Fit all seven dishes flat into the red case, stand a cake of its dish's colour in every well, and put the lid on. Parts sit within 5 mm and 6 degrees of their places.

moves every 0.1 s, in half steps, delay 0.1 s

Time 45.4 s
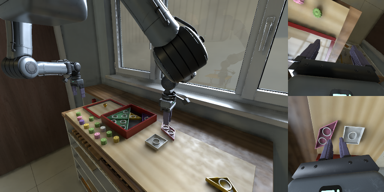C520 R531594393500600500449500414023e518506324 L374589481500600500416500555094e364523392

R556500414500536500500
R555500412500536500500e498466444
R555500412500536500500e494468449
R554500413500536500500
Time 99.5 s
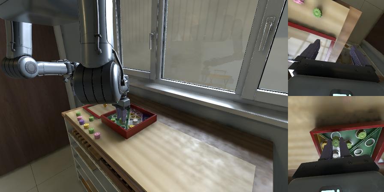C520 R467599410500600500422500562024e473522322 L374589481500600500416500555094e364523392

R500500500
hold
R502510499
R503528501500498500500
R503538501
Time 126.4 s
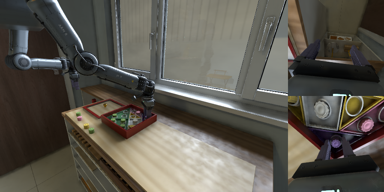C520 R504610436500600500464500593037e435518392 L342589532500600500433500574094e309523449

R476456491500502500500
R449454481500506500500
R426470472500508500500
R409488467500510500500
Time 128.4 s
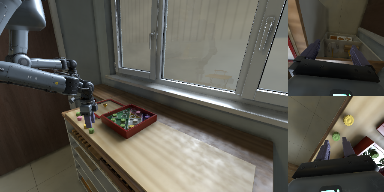C520 R424604404500600500496500600040e372511342 L342589532500600500433500574094e310523449

hold
R500500500
R500502500
R501512502
R499524503
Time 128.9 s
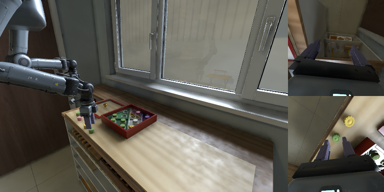C520 R424605404500600500496500600040e372511342 L342589532500600500433500574094e310523449

R498524501
R499522498498502501497
R502518499
R501516502500500500500
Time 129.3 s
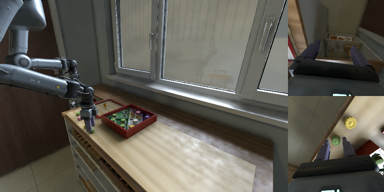C520 R424611404500600499497500600040e374512343 L342589532500600500433500574094e309523449

R500510500
hold
R500500500500500500497
hold
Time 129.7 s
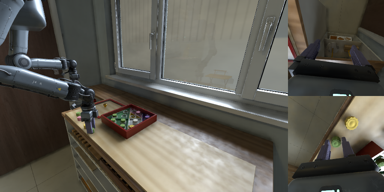C520 R424613404500600499497501600037e375513344 L342589532500600500433500574094e309523449

R500500500500500500497
hold
R500500500500500500497
hold
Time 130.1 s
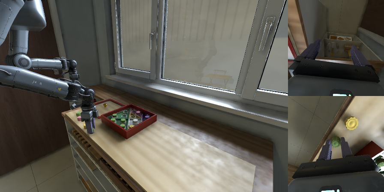C520 R424613405500600499497501600031e375513344 L342589532500600500433500574094e310523449

R500500500500500500497
R500496500
R500482500
R501466502500500500497
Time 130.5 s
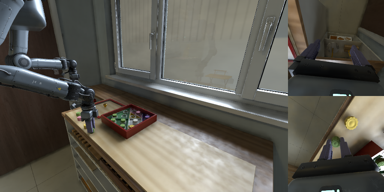C520 R424612405500600500497500600027e375513343 L342589532500600500433500574094e310523449

R504446505500504500500
R514432512500510500500
R537440534500518500497
R558460555500524500500
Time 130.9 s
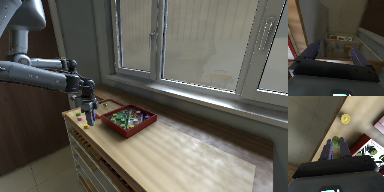C520 R426599407500600500502500600025e371511343 L342589532500600500433500574094e310523449

R572480565500526500500
R575494568500526500500
R575498568500528500500
R573498569500528500500
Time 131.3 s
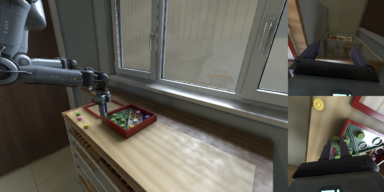C520 R442596421500600500522500597024e377520358 L342589532500600500433500574094e309523449

R572500567499528498500
R572500565499526498500
R568502560500524500500
R557508553500522500500
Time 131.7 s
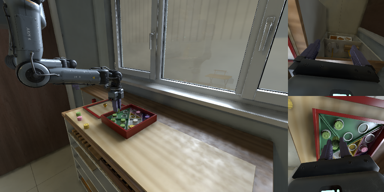C520 R458596437500600500542500591024e392526373 L342589532500600500433500574094e309523449

R537514536500516500500
R521516520500508500500
R509512508
hold
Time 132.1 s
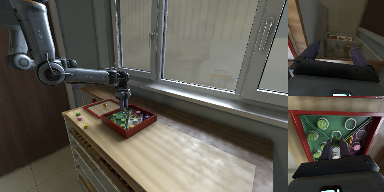C520 R465599444499600499551501586024e401527383 L342589532500600500433500574094e309523449

hold
R498518501
R499536503499500498500
R499538503
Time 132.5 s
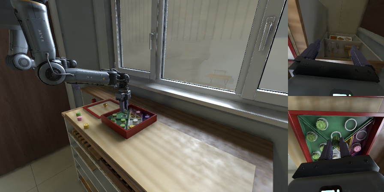C520 R465602444500600499551501586024e401527383 L342589532500600500433500574094e309523449

R500532500
R499528498
R499522498500500500512
R500512500
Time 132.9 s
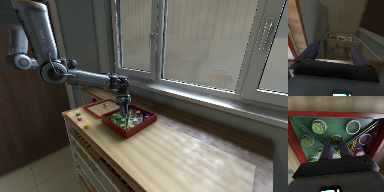C520 R465609444500600499551501586024e402526385 L342589532500600500433500574094e309523449

hold
hold
hold
hold
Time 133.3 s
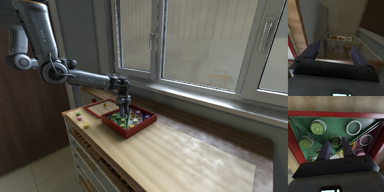C520 R465610444500600499551501586036e403526385 L342589532500600500433500574094e309523449

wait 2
R500484500
R497466499500500500504
R480456490502498499500
R456454476500496500500
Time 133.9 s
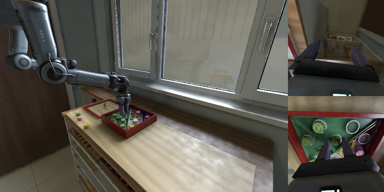C520 R465606444500600499552501586036e402526384 L342589532500600500433500574094e310523449

R434470465500494500500
R419486459500492500500
R412496455501492502500
R411500453501492502500
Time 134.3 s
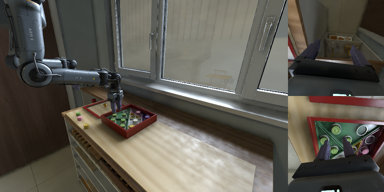C520 R452599437501600500548500588040e391526372 L342589532500600500433500574094e310523449

R412502455500492500500
R414502457498492501500e470472421
R414502455498492501500
R416504456500492500500
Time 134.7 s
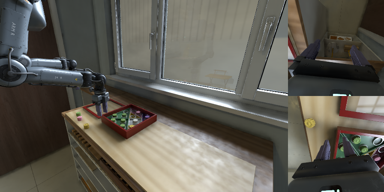C520 R432599427500600500542500591040e382520355 L342589532500600500433500574094e310523449

R419512459501492502500
R430520466501492502500
R456526476
R481528487500496500500
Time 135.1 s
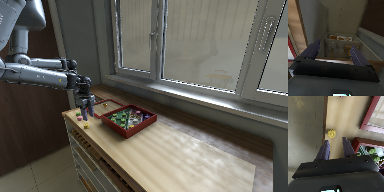C520 R414601417500600500536500593040e379513341 L342589532500600500433500574094e310523449

R493518498
hold
hold
hold
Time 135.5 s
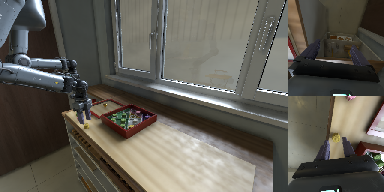C520 R412605416500600500535500594040e379513341 L342589532500600500433500574094e309523449

hold
R499512503
R499524503
R500526500
R499522498500502500497
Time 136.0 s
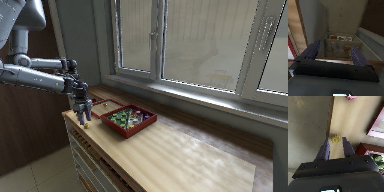C520 R412608416500600500535500594040e378514342 L342589532500600500433500574094e309523449

R500520500
R501516502
R500508500
R502502499500500500497
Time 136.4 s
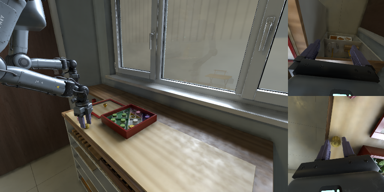C520 R412612416500600500535500593037e378515344 L342589532500600500433500574094e309523449

hold
R500500500500500500497
hold
R499500498500500500497
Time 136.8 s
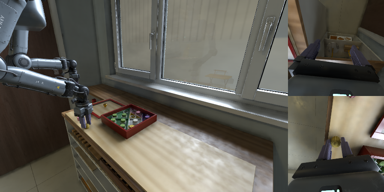C520 R412613416500600500536500593031e378515344 L342589532500600500433500574094e309523449

hold
R500500500500500500497
hold
R500498500
R500482500500500500497
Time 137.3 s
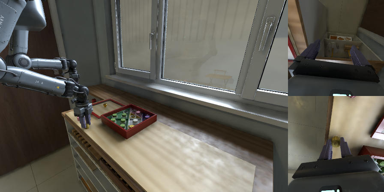C520 R412613416500600500536500593027e378515344 L342589532500600500433500574094e310523449

R503464501
R512442504500502500500
R524428509500506500497
R552440519500510500500
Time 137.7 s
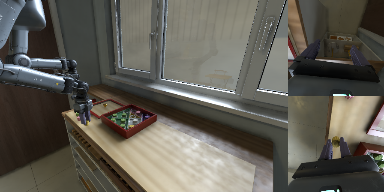C520 R413605416500600500536500593026e378513342 L342589532500600500433500574094e310523449

R581464528500514500500
R592482537500516500500
R597494538500514500500
R598500535500514500500
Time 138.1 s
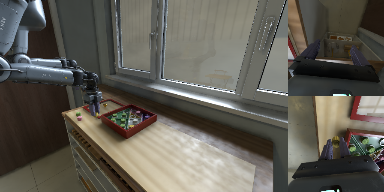C520 R428595422500600500545500589025e378518351 L342589532500600500433500574094e309523449

R598500535500516500500
R598500535500516500500
R598500535499514498500
R597498533499514498500
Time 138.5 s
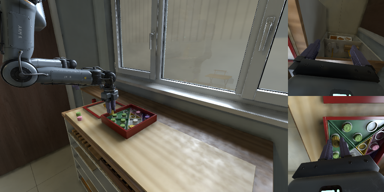C520 R450596430499600500555500583025e386524369 L342589532500600500433500574094e309523449

R597498533500516500500
R591502533500516500500
R581506530499512498500
R559512521499508498500
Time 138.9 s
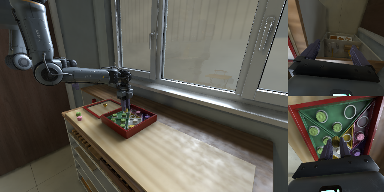C520 R472596439499600500565500576025e401526384 L342589532500600500433500574094e309523449

R535516512500506500500
R514512504
R503504501
hold
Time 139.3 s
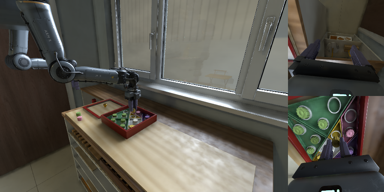C520 R481599442499600500568501573025e409526390 L342589532500600500433500574094e309523449

hold
R500518500
R498536501499500498500
R497540503
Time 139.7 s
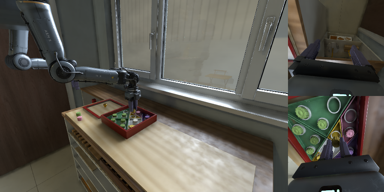C520 R481600442500600500568500573025e409526390 L342589532500600500433500574094e309523449

R498534501e509500501
R500528500
R501522497500500500512
R500512500
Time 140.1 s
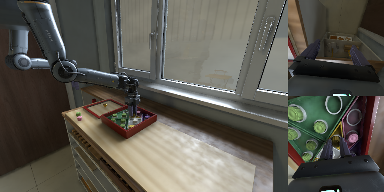C520 R480608442500600499568500573025e411525391 L342589532500600500433500574094e309523449

hold
hold
hold
hold
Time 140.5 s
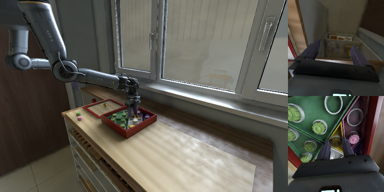C520 R480610442500600500568500573037e411525392 L342589532500600500433500574094e310523449

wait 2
R500482500
R496464501500500500503
R472454499500496500500
R442456498500494500500
